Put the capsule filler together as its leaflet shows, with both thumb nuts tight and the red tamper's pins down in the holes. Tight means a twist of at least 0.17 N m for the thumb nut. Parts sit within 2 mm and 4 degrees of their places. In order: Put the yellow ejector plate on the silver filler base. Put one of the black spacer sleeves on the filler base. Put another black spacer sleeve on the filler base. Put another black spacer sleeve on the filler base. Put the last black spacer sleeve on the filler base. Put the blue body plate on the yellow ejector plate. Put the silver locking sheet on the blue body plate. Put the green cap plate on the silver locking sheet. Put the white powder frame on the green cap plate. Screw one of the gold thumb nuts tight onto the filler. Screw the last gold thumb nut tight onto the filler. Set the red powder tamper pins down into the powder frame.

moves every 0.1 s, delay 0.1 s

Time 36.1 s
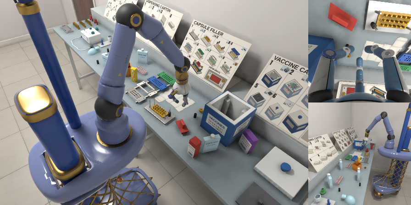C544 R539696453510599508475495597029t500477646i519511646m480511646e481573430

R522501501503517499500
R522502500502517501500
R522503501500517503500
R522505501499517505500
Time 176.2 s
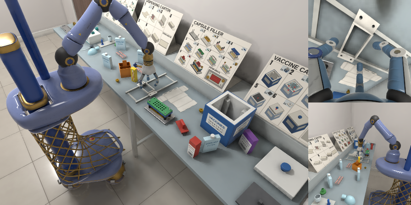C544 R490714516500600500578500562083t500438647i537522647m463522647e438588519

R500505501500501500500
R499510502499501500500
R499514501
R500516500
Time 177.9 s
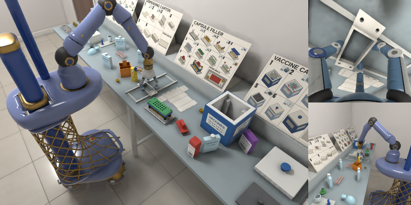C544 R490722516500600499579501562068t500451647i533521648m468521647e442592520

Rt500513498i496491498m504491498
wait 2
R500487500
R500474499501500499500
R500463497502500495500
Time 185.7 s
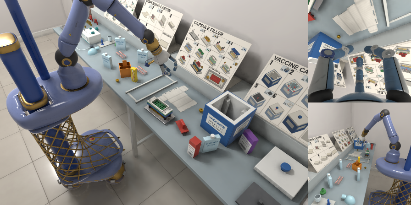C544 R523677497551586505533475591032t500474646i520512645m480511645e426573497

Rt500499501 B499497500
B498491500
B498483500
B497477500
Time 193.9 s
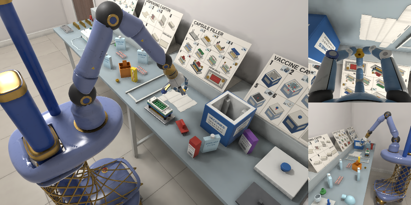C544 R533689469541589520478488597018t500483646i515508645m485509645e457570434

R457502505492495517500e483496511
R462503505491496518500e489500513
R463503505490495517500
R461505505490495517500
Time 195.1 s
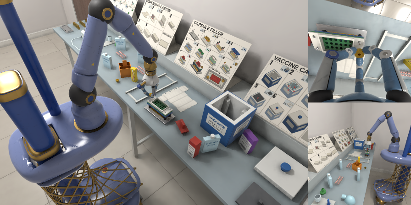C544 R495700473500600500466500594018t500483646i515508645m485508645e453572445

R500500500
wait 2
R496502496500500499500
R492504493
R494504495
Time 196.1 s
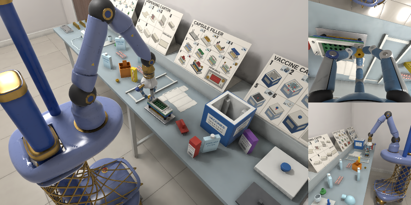C544 R493703470500600500466500594018t500483646i515508645m485508645e453572445

R500504500
R500504501
R500503501
hold
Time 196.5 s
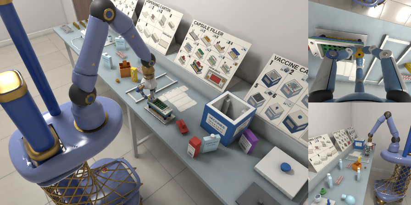C544 R493704470500600500466500594018t500483646i515508645m485508645e454573446

hold
Rt500517491i483490490m516488490
hold
R500500501
R500501500500501500500
R500502500500505500500
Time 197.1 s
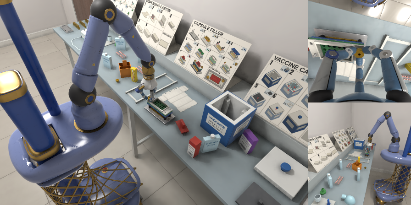C544 R493705470501600500466500594018t500483646i515508645m485508646e454573446

R500502501500523500500
R500502501501542500500
R499502501501550500500e491503513
R499502501501552501500
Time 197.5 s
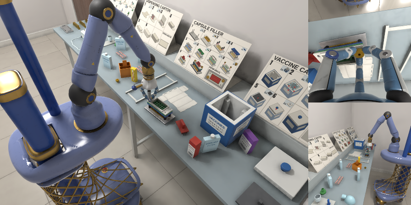C544 R493705470501600500518500598018t500483646i515508645m485508646e451574450

R499502501501553501500
R499502501501553501500
R499502501501553501500e490505516
R499502501501553500500
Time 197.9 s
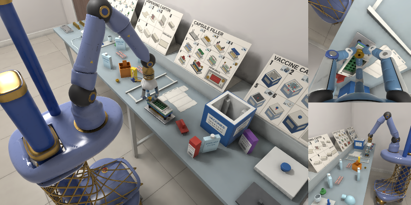C544 R493705470501600499583500556018t500484645i514508645m484508646e447575455

R499502501501553500500
R499502501501553501500i485488491m518488489
R498502502501552501500
R498502502501553501500e488509517
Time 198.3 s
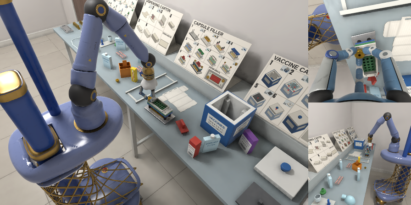C544 R493705470501600499598499480018t500485645i515509645m484509646e443577461

R498502501501552501500
R498502501500552501500i484487490
R498502502500552501500
R498502502501553501500i482488489m517486489
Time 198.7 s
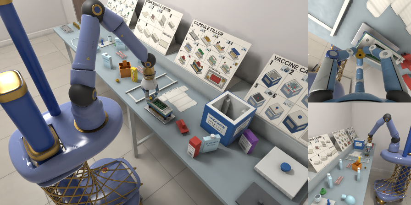C544 R493705470501600499554499416018t500485645i516508646m485510646e438581468

R497502502501553501500e488513518
R497502501500553501500t500513493i480491489m517485489
R497502501500553501500
R497502501501553501500i478493489m515484490
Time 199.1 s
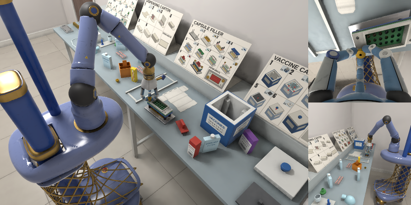C544 R494705470500600499478499403017t500485645i517506646m486510645e433587475

R497502502501552501500
R496502502500553501500e488517516
R496502502500553501500i478495489m514484490e488519517
R496502502500549501500e490516514
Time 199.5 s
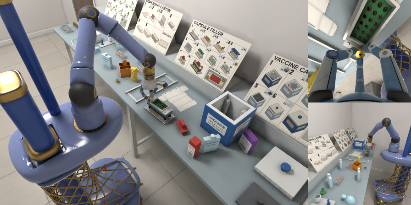C544 R494705470501600499415500447018t500484645i518505646m486509645e428593481

R496502503501531501500i476496489m513486491e494510508
R496502503501511501500
Rt500516492i477497489
hold
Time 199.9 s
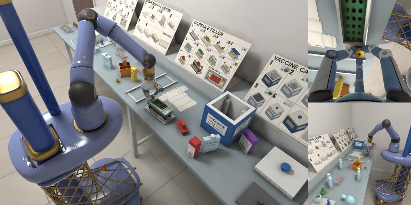C544 R494705469501600500404501473018t500483645i517505646m486507645e427596483

Rt500513494i484495492m511491493
R496500503t500504498i494499498m504497498
R496498503500499501500t500499500i501500500m499500500
R497496503t500499500i501501500m499501500
R498495502500495500500m498501500
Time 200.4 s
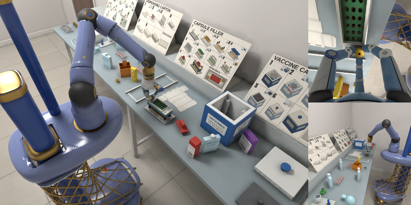C544 R493704470500600499404500472022t500480646i520504646m486507645e426595483

R499497501500477500500t500501499i498501499
R499498500500457500500i497501499
R500499500500449500500t500502499i496500499
R500499500500448499500i496498498e509486486
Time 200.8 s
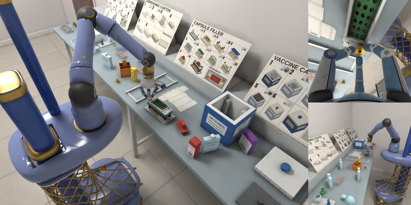C544 R493703470500600499426500433024t500480646i521508647m484508645e429590478

R501499501500448499500i496497498
R500500501500447499500i496495498
R500500501500447499500i496494497
R500499500500447499500i496493497
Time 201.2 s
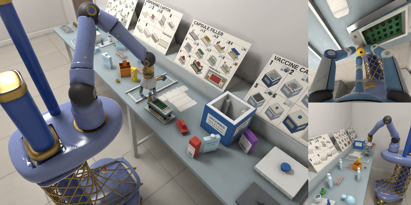C544 R493703470501600499497499400024t500481645i520510647m484508645e434583472

R500499500500448500500i496493497
R500499500499447500500i496493497e510491486
R500499500499447499500
R500500500500448499500
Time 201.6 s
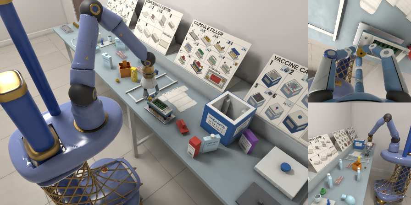C544 R493703470501600499570499428022t500481645i519504645m482507645e438579465

R501500500500447500500i497498499
R501500500499448500500i498499500m504501499
R501499500499448499500i499501501m504501499
R501499500500447499500i502503502m505502499
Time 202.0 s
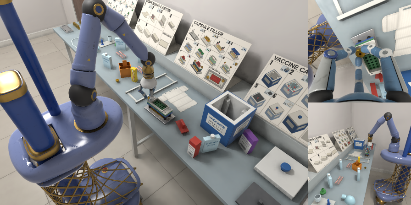C544 R493703470501600499600499500021t500481645i516502644m481507646e443575458

R501500500500447500500e510496488
R501500500499447500500i502503501m506502499
R500500500499447500500
R500500500499448500500i501501500
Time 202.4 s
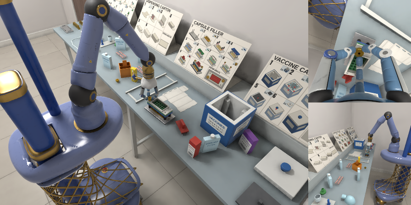C544 R493703470501600499568500573022t500481645i518505646m483509645e448574452

R500500500499448499500
R500500500499448499500m504500499
R500500500499448500500
R501500499499448500500
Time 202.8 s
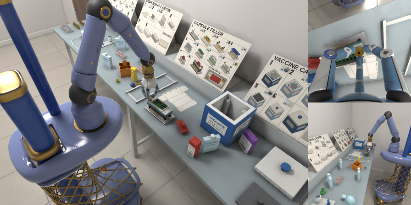C544 R493703470501600500495500600022t500480646i519506646m485510645e452572447

R501500499499448500500m502499499
R500500500499448500500m501499499
R500500500499447500500m501499499
R500500499499447500500e506500493
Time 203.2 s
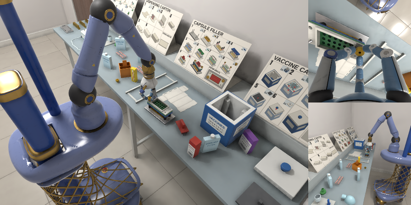C544 R493703471500600500425500566022t500481646i519507646m485509645e456572442

R500500499499447500500m500499500
R500500499499451500500
R500500499499470500500
Rm501501500
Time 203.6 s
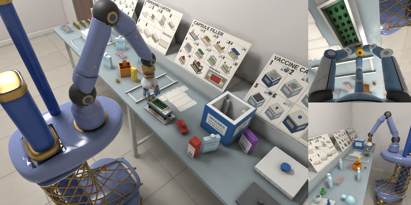C544 R493703470500600500400500497022t500481645i519506646m483507645e458572440

R499500499500499500500m502502500
R500500499
Rm502503500
Rt500500501i497503501m499504501
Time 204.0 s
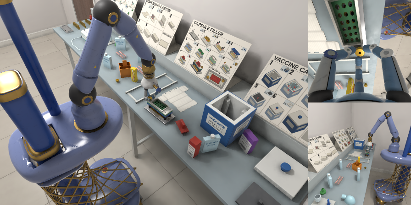C544 R493703471500600500400500494022t500481645i519506646m483507645e458572439

R499501499500501500500t500502501i495502501
Rt500503501
R500500501500501500500t500504500i495499500m499501501
Rt500504498i493497497m506497498
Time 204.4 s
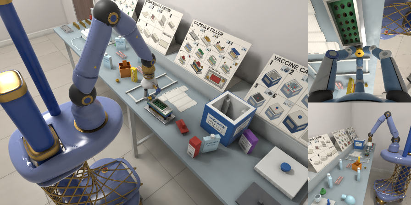C544 R493703470500600500400500495022t500482647i516509647m482511646e458572439

R499501501500501500500t500513492i481489488m518490490
R499501501500505500500t500522487i471483479m527484482
R499500501501523500500t500523486i470483477m527484481
R499500501501542500500m525484483
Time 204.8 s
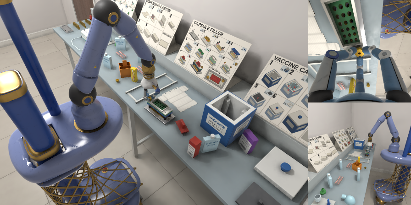C544 R492703470500600500401500511016t500484645i514507646m488509643e458572440

R500501501501551500500m521485485
R501503502501552500500t500517490i476487482m522486483
R500503501501552501500i475486481m523486483
R500503501501552501500e493503515
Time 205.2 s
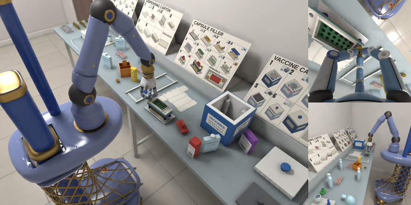C544 R492703470500600500437500577010t500488643i511506644m488508644e454572444

R500503501501553501500
R500504501500552501500
R500504501500552501500
R499504501501553500500
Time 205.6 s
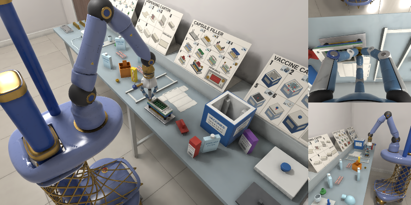C544 R493703471500600499510501599010t500488643i511506644m487507644e451573449

R498504501501553500500
R498504501501552501500
R498504501501553501500e492505515
R497504501501553501500e491506516
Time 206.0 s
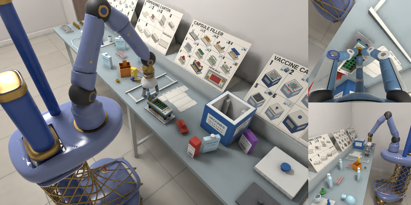C544 R493703470501600499579500562010t500488643i510507644m487507644e447574454

R497504501501552501500e491506515
R496504501501553502500e491507514
R496504502501552502500e492507515
R496504502501552502500e491507516
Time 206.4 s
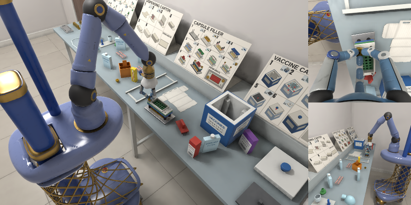C544 R494703470501600500599499487011t500489643i510508645m487508644e442576460

R495504502501552502500
R495504503501552502500
R495504503501553502500
R495504503501552502500
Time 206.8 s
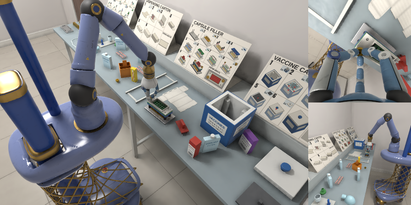C544 R494703470501600500560499420011t500490643i511508645m488510644e438579466

R495505503500552502500t500516490i475483480m524483482e488513519
R495505503500552502500e487515520
R495505504501552502500e488515518
R495505504501552502500e489515518
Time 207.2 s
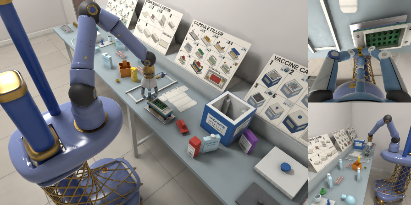C544 R494703470501600500486500401011t500489643i513508645m489511644e432585473

R495505504501553502500e490516518
R495505504501553502500
R495505504501552502500
R496505504500548502500
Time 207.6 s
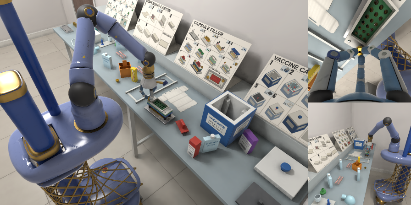C544 R493702470502600500414501448011t500487644i514505645m491510644e427591480

R496505504500530502500
R496505504501511502500
hold
hold
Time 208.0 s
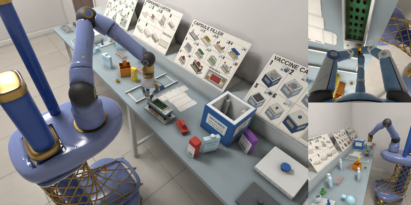C544 R493702470502600500406501465011t500487644i514505645m491510644e426593481

R496505504500499502500t500516491i475489483m518486485
R496505504500495502500t500507496i486495492m508491493
R496505504500476501500t500495502i500503500m495499501e505497497
R496505504501456501500t500491503i505506502m490502503e509491492
R497505504501448501500t500490503i506508502m489502503
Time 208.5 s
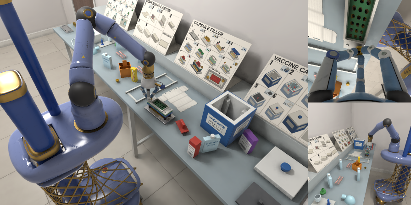C544 R493702470502600499418501443012t500487643i515505645m490509644e427591480

R498505503500446500500t500489504i505508502
R500504502500445500500t500496502i504506503m497501501
R500503501500445500500t500500501
R501502501500446500500t500502499
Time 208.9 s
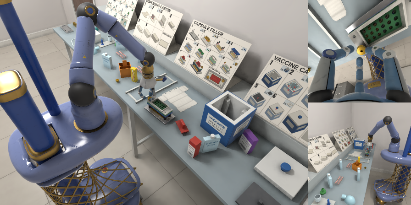C544 R492704470501600499485499401032t500476647i520516647m480511647e433584473

R501500500500446500500i500497501
R501499500501446499500i498496500e512489484
R500499499501447499500i498496499
R500499499500447499500i498498499
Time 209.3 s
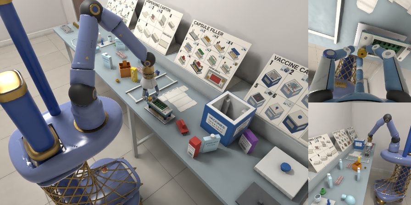C544 R492704471500600500563500422030t500478646i521513648m480511647e438579466

R501499500500447499500
R501500500499447500500
R501500500499447500500
R500500500500447499500m502499499
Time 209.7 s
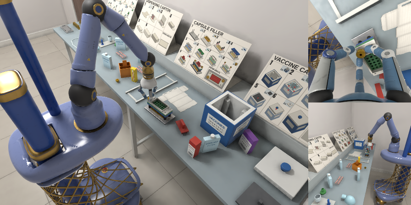C544 R492704471500600499600500492029t500478646i520511647m480511647e444576459

R500499500500447499500
R500499500499447500500
R501500500499447500500m503500499
R501500499500446499500m503500499e508497490
